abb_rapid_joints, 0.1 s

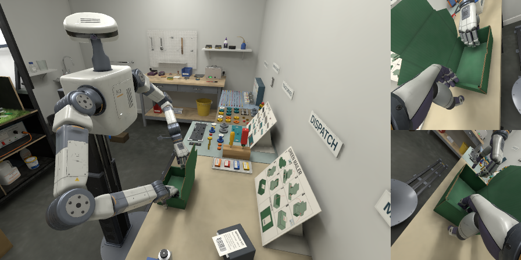R joints 32 50 -81 103 72 -32 -48, 343 -126 25, 5 2 -100, 3 100 2, 36, tips 15 21 124, 21 72 125, 4 72 125, -13 73 122, -27 75 109. L joints 18 53 -66 120 25 -40 18, 351 118 82, 2 -2 -100, -62 78 -3, 34, tips 15 -21 125, 21 -74 125, 4 -67 123, -12 -73 121, -28 -75 109. Torso joints 883. Base. Camera 592 -765 812, -15 87 -47, 98 17 1
T_ROB_R: MoveAbsJ [31.9,50.4,-81.1,103.0,72.1,-32.0,-48.4], vmax, fine, tool0;
T_ROB_R: g_MoveTo 35.9;
T_ROB_R: Set_thumb [14.7,21.3,124.2];
T_ROB_R: Set_index [20.9,72.4,124.9];
T_ROB_R: Set_middle [4.3,72.0,124.7];
T_ROB_R: Set_ring [-12.7,72.9,121.7];
T_ROB_R: Set_little [-27.2,75.2,109.5];
T_ROB_L: MoveAbsJ [17.7,52.7,-65.9,119.6,25.0,-40.4,18.3], vmax, fine, tool0;
T_ROB_L: g_MoveTo 34.4;
T_ROB_L: Set_thumb [14.7,-21.2,124.8];
T_ROB_L: Set_index [21.3,-74.0,125.3];
T_ROB_L: Set_middle [4.3,-67.3,123.3];
T_ROB_L: Set_ring [-12.3,-72.6,121.2];
T_ROB_L: Set_little [-27.7,-75.2,109.4];
Set_torso [882.9];
Set_base [0.0,0.0,0.0];

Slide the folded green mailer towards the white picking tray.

T_ROB_R: MoveAbsJ [32.2,50.5,-80.9,103.5,72.1,-32.5,-47.9], vmax, fine, tool0;
T_ROB_R: g_MoveTo 35.8;
T_ROB_R: Set_thumb [14.8,20.9,123.9];
T_ROB_R: Set_index [21.0,72.4,124.8];
T_ROB_R: Set_middle [4.2,71.9,124.7];
T_ROB_R: Set_ring [-12.7,72.3,121.4];
T_ROB_R: Set_little [-27.3,75.4,109.5];
T_ROB_L: MoveAbsJ [18.4,51.9,-67.2,117.9,26.4,-41.0,16.8], vmax, fine, tool0;
T_ROB_L: g_MoveTo 38.1;
T_ROB_L: Set_thumb [14.8,-21.3,124.8];
T_ROB_L: Set_index [19.4,-43.2,114.5];
T_ROB_L: Set_middle [9.5,-105.3,126.3];
T_ROB_L: Set_ring [-12.2,-71.9,121.2];
T_ROB_L: Set_little [-27.6,-75.3,109.4];
